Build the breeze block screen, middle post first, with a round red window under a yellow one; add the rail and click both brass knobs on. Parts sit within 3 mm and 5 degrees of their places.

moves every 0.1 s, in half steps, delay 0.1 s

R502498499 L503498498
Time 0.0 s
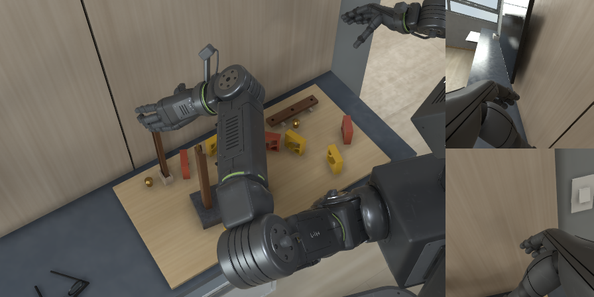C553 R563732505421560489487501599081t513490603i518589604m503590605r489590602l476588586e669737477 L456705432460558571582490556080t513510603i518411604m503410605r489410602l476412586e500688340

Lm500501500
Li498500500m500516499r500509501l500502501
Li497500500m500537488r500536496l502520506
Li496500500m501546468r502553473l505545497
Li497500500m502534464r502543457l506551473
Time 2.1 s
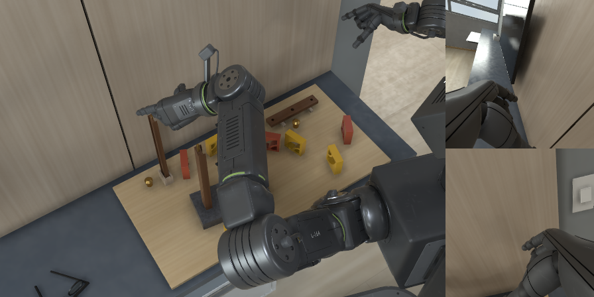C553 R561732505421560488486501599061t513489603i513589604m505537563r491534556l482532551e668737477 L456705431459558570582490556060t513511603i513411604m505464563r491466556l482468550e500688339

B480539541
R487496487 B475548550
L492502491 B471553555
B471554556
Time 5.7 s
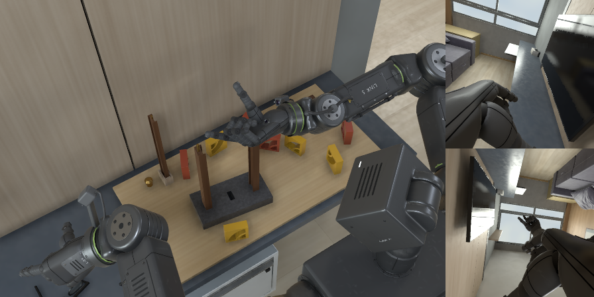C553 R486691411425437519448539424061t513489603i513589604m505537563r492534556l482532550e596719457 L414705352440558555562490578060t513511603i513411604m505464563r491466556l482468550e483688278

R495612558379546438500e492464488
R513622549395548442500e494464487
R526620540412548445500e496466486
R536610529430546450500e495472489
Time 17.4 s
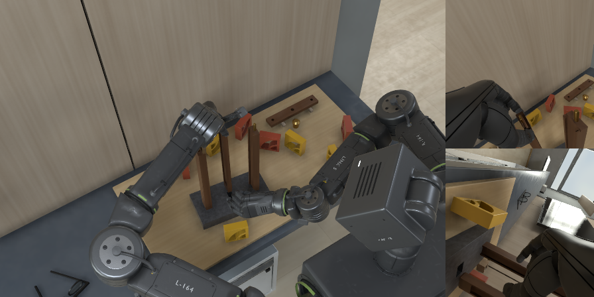C553 R491795430447537576418500443021t512516604i513562605m505536562r492534556l482533550e588755457 L484749447534593515539500408012t513477605i513443605m505463553r491464547l482465543e440720354

hold
hold
hold
R496510517500498500500 L503500498500504500500
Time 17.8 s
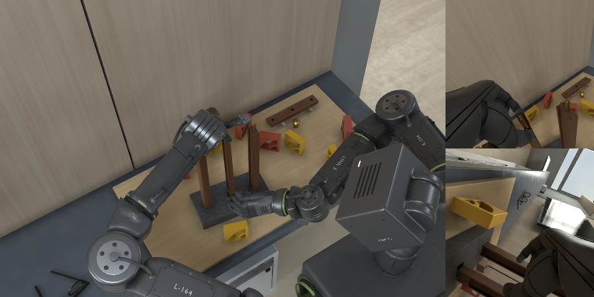C553 R491795430447537576418500443021t512516604i513562605m505536562r492534556l482533550e588755457 L485750444535593515539500408012t513477605i513443605m505463553r491464547l482465543e440720352

R490522535 L503500498500506500500
R485528550 L503500498500508500500
R483526554t500503500i500498500e510502501
R482516553t500505500i500495500e506496501 L503498498498504501500
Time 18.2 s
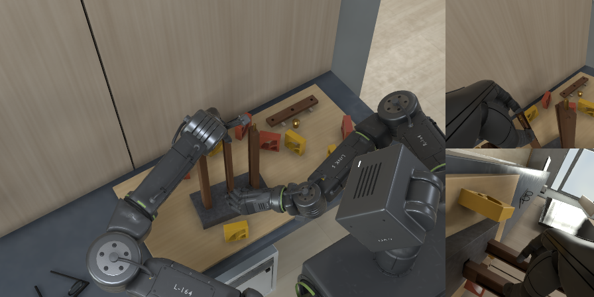C553 R490798435447537576418500442021t512516604i513562605m505536562r492534556l482533550e589756457 L486750444535593514536500407012t513477605i513443605m505463553r491464547l482465543e439720352

R483508544t500505500e501492502 L503498498
R488502529t500504500i500495500 L503498498500502500500
Rt500504500i500495500
Rt500504500i500495500
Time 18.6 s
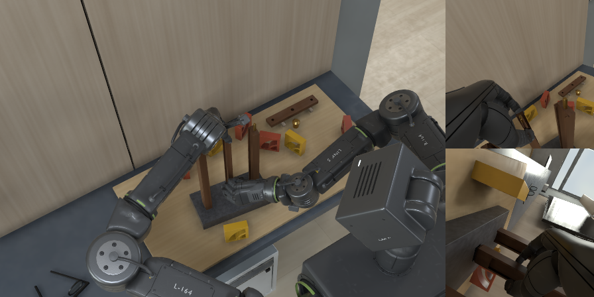C553 R487800443446537576418500442014t512521604i513557605m505536562r492534556l482533550e590756457 L486750444535593512535500406012t513477605i513443605m505463553r491464547l482465543e439720352

R502498499t500504500i500495500
Rt500504500i500495500
Rt500504500i501495500
Rt500504500i501495500
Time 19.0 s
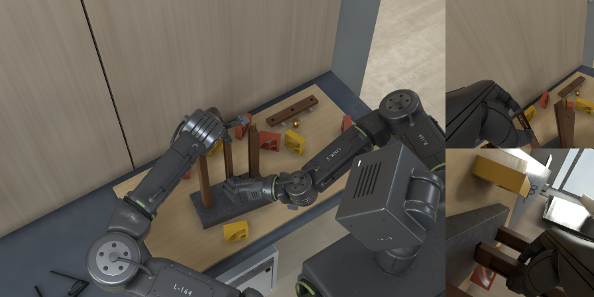C553 R486800444446537576418500442006t513526604i513551605m505536562r492534556l482533550e590755457 L486750444535593513534500406012t513477605i513443605m505463553r491464547l482465543e439721352

Rt500504500i501495500
Rt500504500i500495500
Rt500504500i500495499
Rt500503499
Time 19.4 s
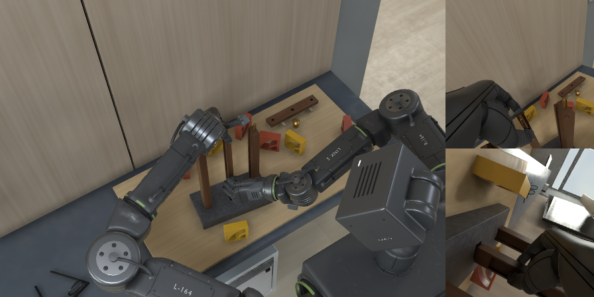C553 R486800444446537576418500442000t513529605i514547606m505536562r492534556l482533550e590755457 L486750444535593513534500406012t513477605i513443605m505463553r491464547l482465543e439721352

Rt501510497i502490496m500500498r500500498l500500498
Rt502515494i503487494m500500497l501500498
Rt502515494r500500497l501500498
Rt501516494i501487495m500500497l501500498
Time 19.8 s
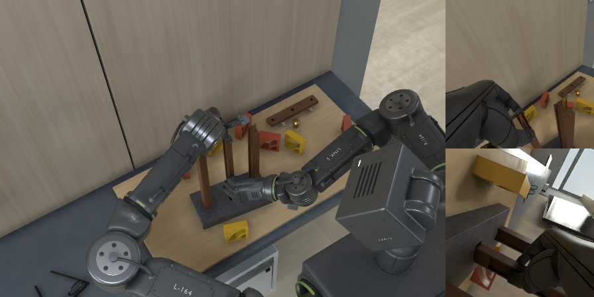C553 R486800444447537576418500442000t513530605i514543605m505537561r492534554l482533549e590755457 L486750444535593513535500406012t514478605i513443605m505463553r491464547l482465543e439721352

R501500497r500500498 L502498499
Rt500515495i498486494m500500497r500500498l500500498
Rt501514495r500500498l500500498
hold
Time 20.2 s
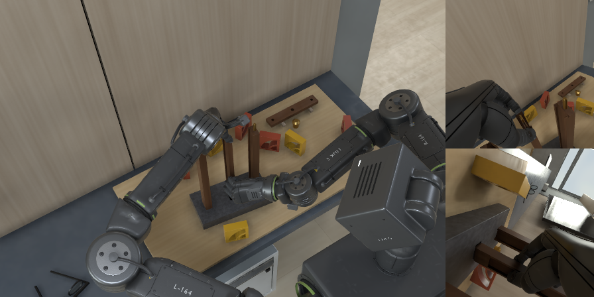C553 R486800443447537576418500443000t514531604i518543606m505537558r492533552l483533547e590756457 L486751444535593513535500406012t515478605i512443605m505463553r491464547l482465543e439721352

Rm500500498r500500498l500500498 Lt498485495
hold
R500500500 L502498499500502500500
R499500498t502515494m500501498r500501499l500501499 L502498499500506500500
R497504499 L502498499500510500500
R499506498 L502498499500512500500
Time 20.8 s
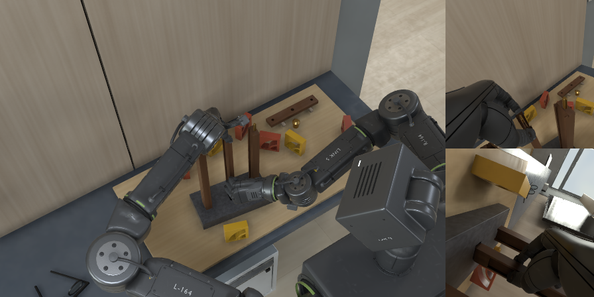C553 R486800443447537576418500443000t514530604i518542605m505537554r492534549l482533544e590756457 L486751444535593512533500406012t515478605i512443605m505463553r491464547l482465543e439721352

R499510498t503516494r499501499l500501499 L501498497500514500500
R500516500 L502498499500514500500
R500520500 L502500499500512500500t497485496
R500526500 L502504499
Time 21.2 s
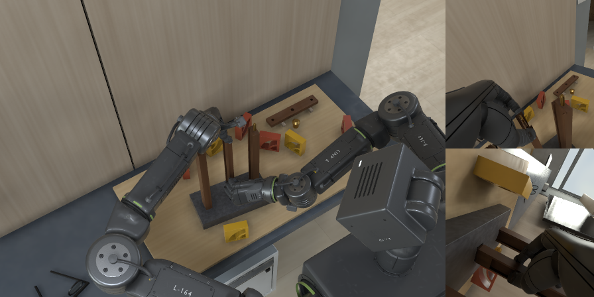C553 R486802443447537576418500443000t513530604i518542605m505538553r491535548l482535543e589757457 L486751444536593510526500403012t515478605i512443605m505463553r491464547l482465543e439722352

R500530500500498500500t506516494r500501499 L502510499
R500532500 L501514497
R500528500 L502520499
L502528499t496485495
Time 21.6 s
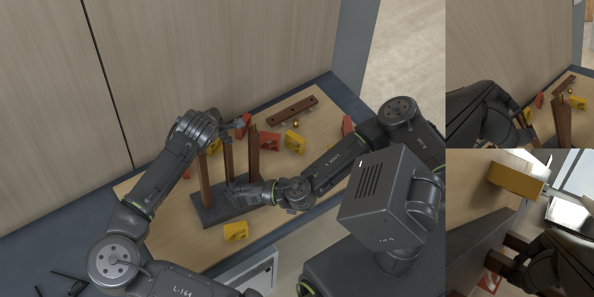C553 R486806443446537576418500442000t514530604i518542605m505538553r491536547l482535543e589760456 L486751444536593509524500403012t515478605i512443605m505463553r491464547l482465543e439723352

L502530499
L502532499
L502528499
Rt506516494
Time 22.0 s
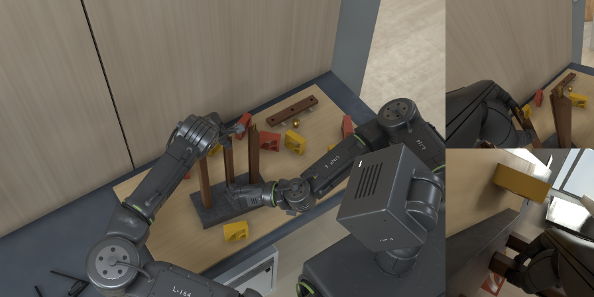C553 R486807443446537576418500442000t514530604i518542605m505538553r491536547l482535543e590761455 L486756444536593509524500403012t513478604i512443605m505463553r491464547l482465543e438725352

hold
hold
R502494499 L503496498
R502484499 L503488498
R502476499 L503478498
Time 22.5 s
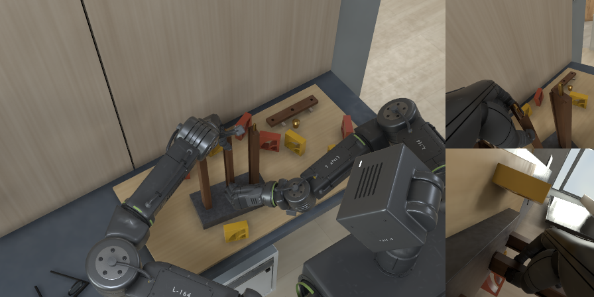C553 R486807443446537576418500442000t516530604i518542605m505538553r491536547l482535543e590761456 L486757444536593509524500403012t513478604i512443605m505463553r491464547l482465543e438725352

R501470497e497474507 L503470498
R502468499 L503468498
R502470499 L503470498e505484504
R502478499 L502480499e504486502
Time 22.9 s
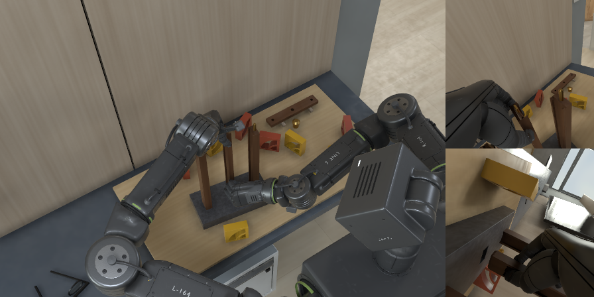C553 R486803443446537576418500442000t517530604i518542605m505538553r491536547l482535543e589758456 L486753444536593509524500403012t513478604i512443605m505463553r491464547l482465543e439724352

hold
L502496499
hold
hold
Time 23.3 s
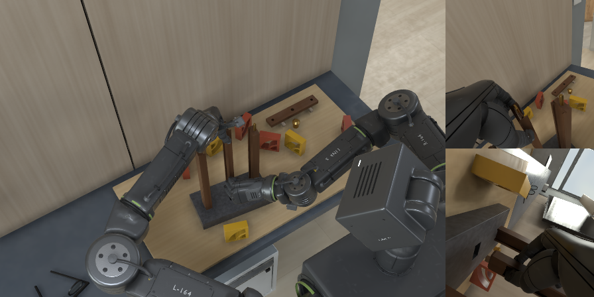C553 R486800443446537576418500442000t517530604i518542605m505538553r491536547l482535543e589756457 L486750444536593509524500403012t513478604i512443605m505463553r491464547l482465543e439722352

R500502500 L502502499500498500500
R497504502 L500504500500494500500
R495506503 L500506500500490500500
R496508505 L500506500500488500500
R498508504t502517494 L500504500500488500500
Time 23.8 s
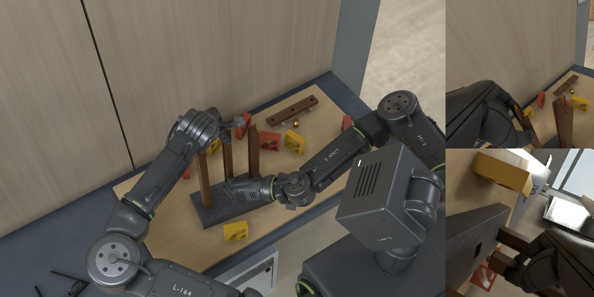C553 R485801444446537576418500442000t517530604i518542605m505538553r491536547l482535543e589756457 L485751444536593510528500404012t512478604i512443605m505463553r491464547l482465543e439722352

R498508504 L500504500500488500500
R498508501 L500504500500488500500
R498510501 L500504500500488500500
R500514500 L500506500
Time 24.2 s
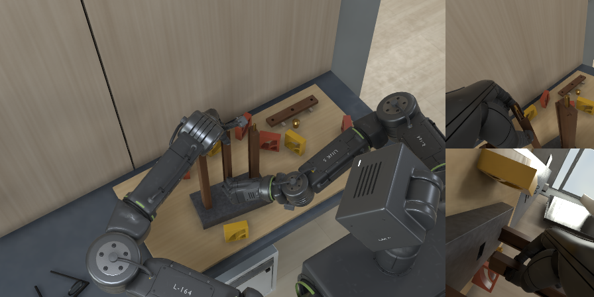C553 R484803445446537576418500442000t517531605i518542605m505538553r491536547l482535543e589757456 L485752445535593513535500406012t511478604i512443605m505463553r491464547l482465543e439721352

R502516499 L502508499
R503520498 L501510497500498500500t501486496i503516495
R503524498 L501512497
R502528499 L501516497
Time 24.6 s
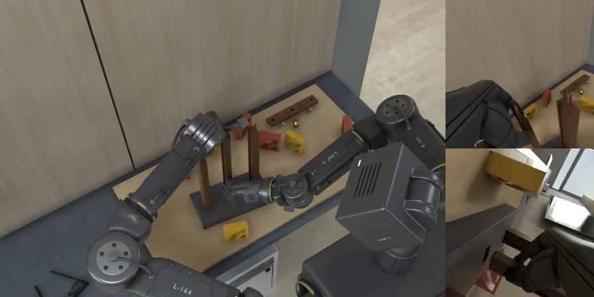C553 R484805445446537576418500442000t516531605i518542605m505538553r491536547l482535543e589759456 L485754445535593514538499407012t510478604i513443605m505463553r491464547l482465543e439722352

R502530499 L502520499
R502522499 L502522499
L502528499
L500526500
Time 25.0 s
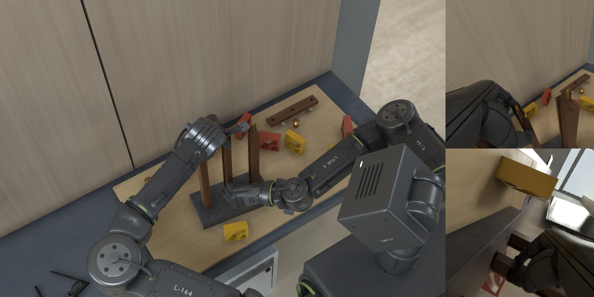C553 R484808445446536576418500442000t515531605i518542605m505538553r491536547l482535543e589762455 L485756445535593514538500408012t512478604i514443605m505463553r491464547l482465543e439723352

Rt500515494
Lt501485496
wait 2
R501504502 L501498502
R501496502 L500490500
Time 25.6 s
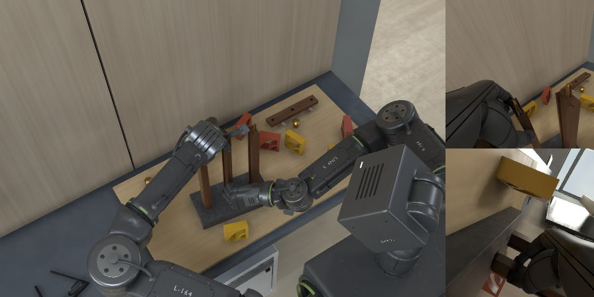C553 R484808444446536576419499442000t514530604i517541605m505538553r491536547l482535543e589762455 L485759445535593514538500408012t513478604i514443605m505463553r491464547l482465543e438725352

R503486501 L502480499
R503478501e499478506 L502474499
R503472498e497474507 L503468498
R503474498 L505468497
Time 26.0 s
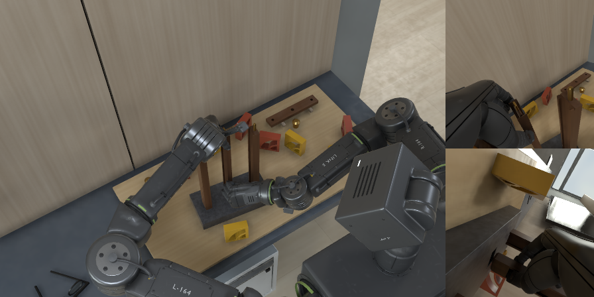C553 R484806445446537576418500442000t515530604i518541605m505538553r491536547l482535543e589760456 L484757445535593514538499408013t512478604i514443605m505463553r491464547l482465543e439724352

R503482498 Lt502484496i501515496
L502486499
hold
hold
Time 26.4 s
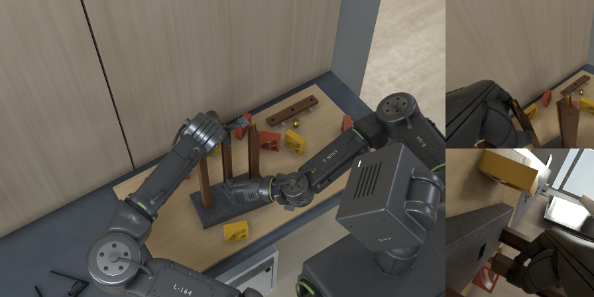C553 R484803445446537576418500442000t515530604i518541605m505538553r491536547l482535543e589757456 L485753445535593514538499407012t512478605i513443605m505463553r491464547l482465543e439722353

hold
R503504498 L502500496500504500500e501494497
R503508498 L504504495500508500500e500500500
R505510497 L504506495500512500500e499502498
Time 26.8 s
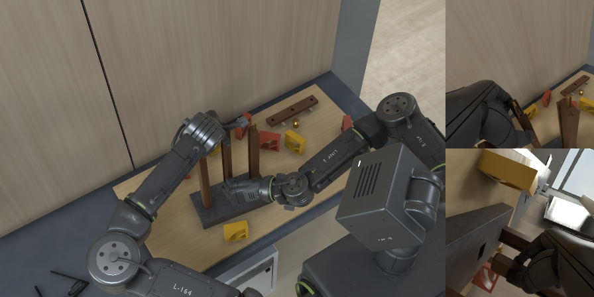C553 R484803445446537576418500442000t515530604i518541605m505538553r491536547l482535543e589757456 L485753445535593514537499407012t512478605i512443605m505463553r491464547l482465543e439722352

R504512495 L504508495500514500500
R504512495 L504508495500514500500
R504512495 L504508495500514500500
R505510497 L506506494500514500500
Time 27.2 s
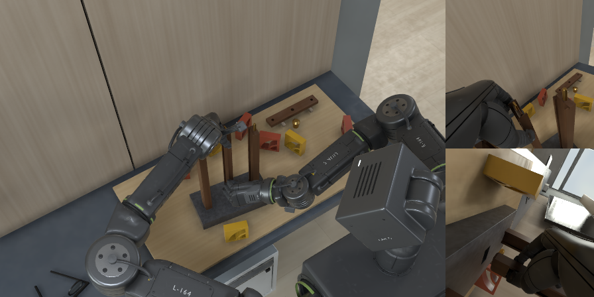C553 R485805444446537576418500442000t515530604i518542605m505538553r491536547l482535543e589759456 L485755444536593511530500405012t513478605i512443605m505463553r491464547l482465543e439723352

R507510496 L506506494500512500500
R505512497 L504508495
R503514498 L503510498500506500500
R502514499 L502510499
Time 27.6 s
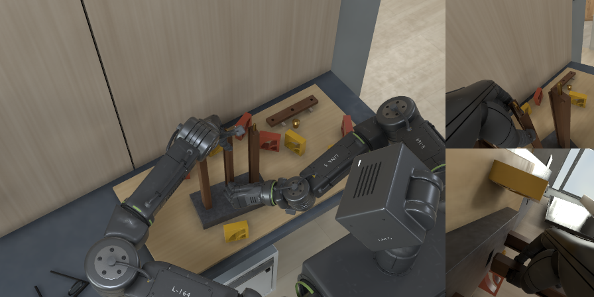C553 R485806444446537576418500442000t515530604i518542605m505538553r491536547l482535543e589760456 L486757443537593509524500403013t514478605i512443605m505463553r491464547l482465543e438724351

R502516499 L502512499
R502520499t499515495 L502516496t499485496i503516495
R503526498 L502522496
R502534499 L502530499498500501500
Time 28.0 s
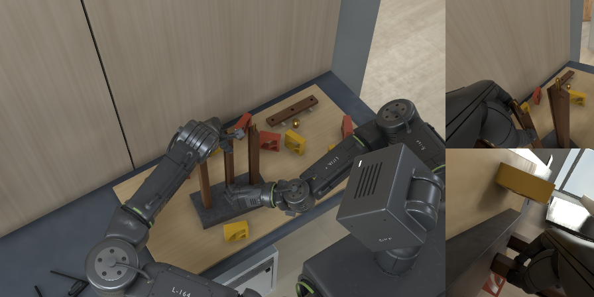C553 R485808443446536576418500442000t514530605i518541605m505538553r491536547l482535543e589762455 L486759443537593509523500403013t515479605i513444605m505463553r491464547l482465543e438725351

R501540502 L499534503t496484496i502514496
R501540502 L498528504
hold
hold
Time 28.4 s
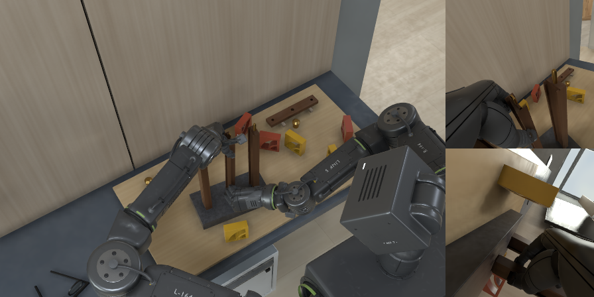C553 R485809443445534576418499442000t512529605i517540604m505538553r491536547l482535543e589764455 L487762442536593509523500403013t515479605i513444605m505463553r491464547l482465543e438727351

hold
R496504505500500500500 L494504506
Lt495483495
hold
hold
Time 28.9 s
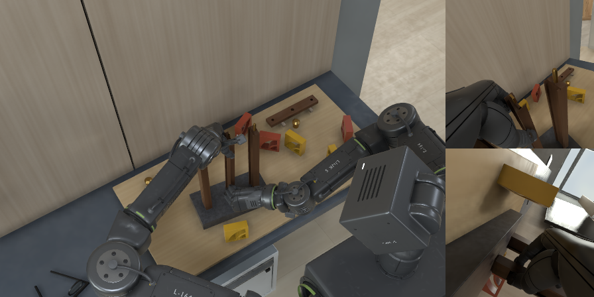C553 R485808443445534576418499442000t512529605i517540604m505538553r491536547l482535543e589764455 L486762443536593509523500403013t515479605i513444605m505463553r491464547l482465543e438727351

R498508504499500498500
Lt496486496i502513496
L502502499t498494499i501505499
L502500499t500501500i501500500
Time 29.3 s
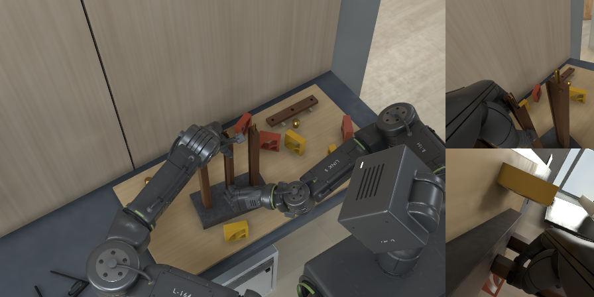C553 R485808443446534577418499442000t513529605i517540604m505538553r491536547l482535543e589764455 L486762443536593508523500403013t514479605i512443605m505463553r491464547l482465543e438727351

L502498499i500499500
L502498499500500500500t500502500i500499500
R499508503 L502488499503492501500t500502500i499498500
L503474498503482501500t500504500i500497500
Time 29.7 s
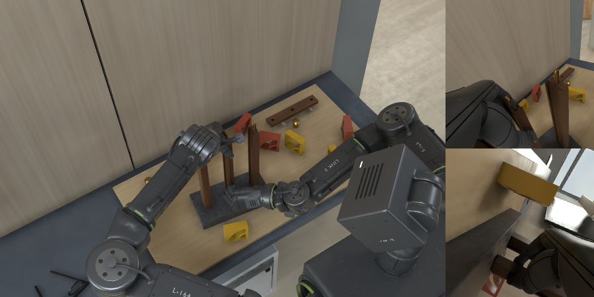C553 R485808443445534577418499442000t513529605i518540604m505538553r491536547l482535543e589764455 L486762443536593508524499403016t514481605i512441605m505463553r491464547l482465543e438727351

L502464496503474501500
L504460495503470501500
L504460495504470502500
L504462495504472502500
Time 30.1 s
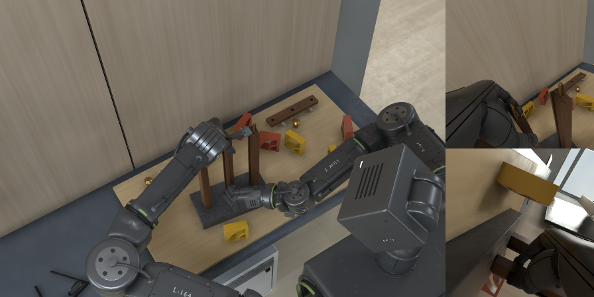C553 R485808443445534576418499442000t513529605i518540604m505538553r491536547l482535543e589764455 L486756442534593515537501407021t514484605i512438605m505463553r491464547l482465543e438724351

L503472498504480502500
L502484499
L501494502500496500500i500501500
hold
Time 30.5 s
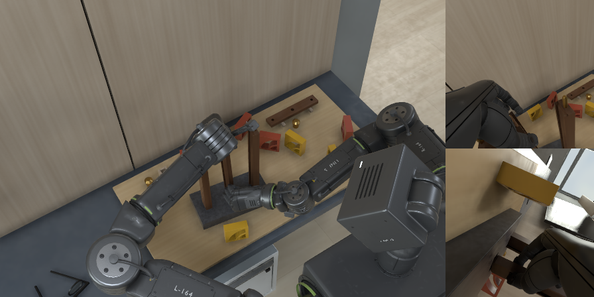C553 R485808443445534576418499442000t513529605i518540604m505538553r491536547l482535543e589764455 L487752442532593521547504412021t514484605i512438605m505463553r491464547l482465543e439721352

hold
Lt499500500m500501504r500502502l500501503
Rt503516494 Li500499500m500500505r500502505
Lt499499499m500499506r500501504l501501505
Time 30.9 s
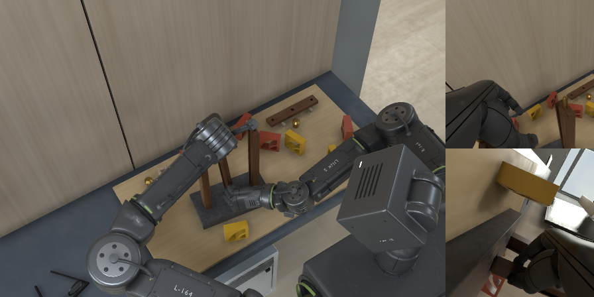C553 R484808443445534576419499442000t512529605i518540604m505538553r491536547l482535543e589764455 L487752442532593520547503412020t514485605i512439605m505463555r491466548l481466544e439721352

L500502500m500500505r500500506
L500504500m500501504l500500502
Lm500501503l500500501
Lr500500502l500500501
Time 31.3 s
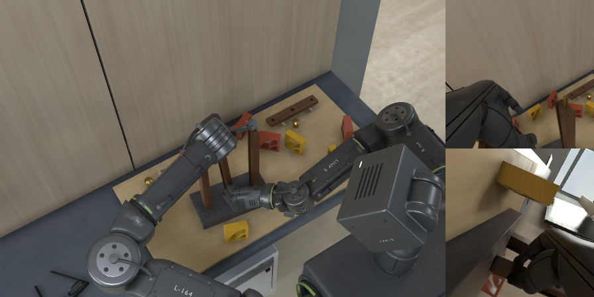C553 R484808443445534576419499442000t512530605i518540605m505538553r491536547l482535543e589764455 L487752442532593520547503412020t513484604i512438605m505464561r491466554l482467548e439721352

hold
L501500502m500499501
hold
L499500503500498500500t499505500i500495500r501500500
L498500504497490499500t499507500i500493500
L496500505496484498500m500500501
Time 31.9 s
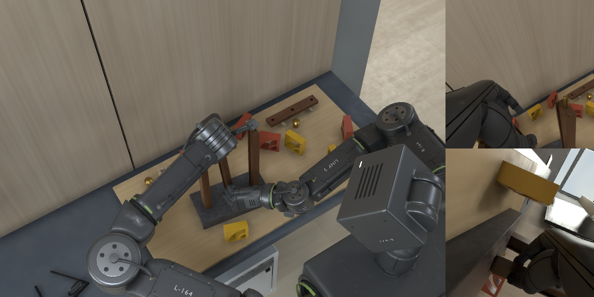C553 R484808443445534576418499442000t512530605i518540605m505538553r491536547l482535543e589764455 L486752443532593520548503412024t513486604i513435605m505463562r492466556l482467549e439721352

L495500508496478498500l501501501
L492500505496480498500
L486502500e501492497
L476504492m500500499r499500501
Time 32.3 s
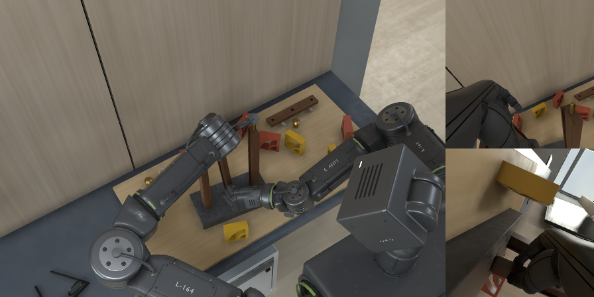C553 R484808443445534576418499442000t512530605i518540605m505538553r491536547l482535543e589764455 L485752444530593522557500418030t512490604i512431605m505463563r492466555l483467550e440720354

L471504488r499500500
L473504489
Rt504515495i499488494 L483502492
hold
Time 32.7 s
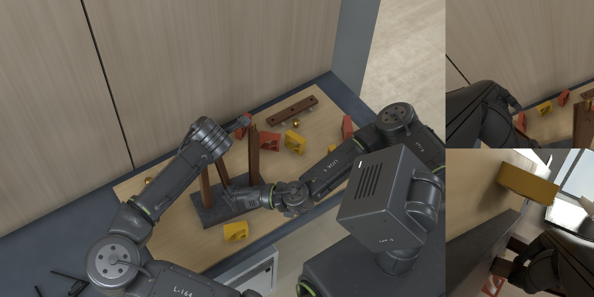C553 R484808443445534576419499442000t512530604i518541605m505538553r491536547l482535543e589764455 L481753442530593522559500419030t512491604i512431605m505463562r491466556l482468550e439720351

hold
hold
hold
hold
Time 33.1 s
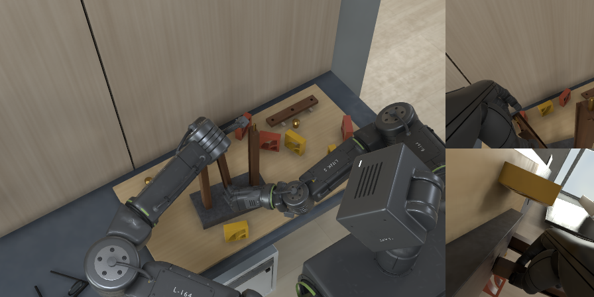C553 R485809443445535576418499442000t511530604i514541605m505538553r491536547l482535543e589764455 L480753442530593522558500419030t512491604i512431605m505463562r491466556l482468550e439720350

hold
L499500498500494500500t500495500i500505500
L497500495500490500500
L498500494500490500500t500495500i500505500
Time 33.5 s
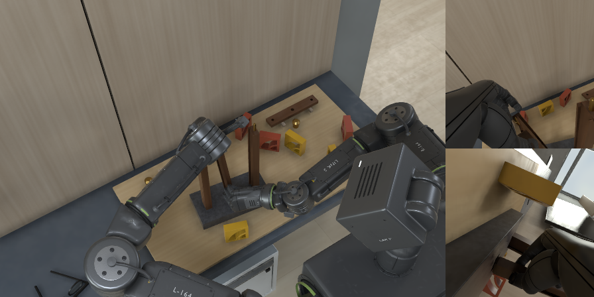C553 R485809443445535576418499442000t511530604i514541605m505538553r491536547l482535543e589764455 L480753441530593522560500420027t512488604i512433605m505463562r491466556l482468550e439720350

Lt500496500i500505500
Lt500496500i500505500
Li500505500
Lt500496500i500505500
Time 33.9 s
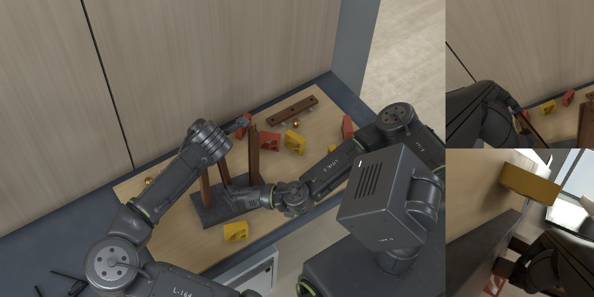C553 R484809443445535576418499442000t511530604i514541605m505538553r491536547l482535543e589764455 L479753441529593523562500422020t512484604i513439605m505463562r491466556l482468550e439720350

Li500505500
Lt500496500i500505500
Lt500501500i500505500
Lt500497500i500503499
